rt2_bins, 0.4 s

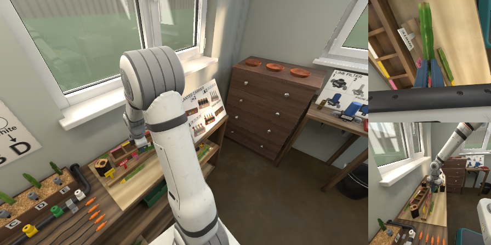R 533 -23 135, 14 -2 -99, -98 11 -14, 5. Camera -8 100 730, 63 -45 -64, -59 -81 0

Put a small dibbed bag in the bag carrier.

0 93 121 78 129 134 110 255
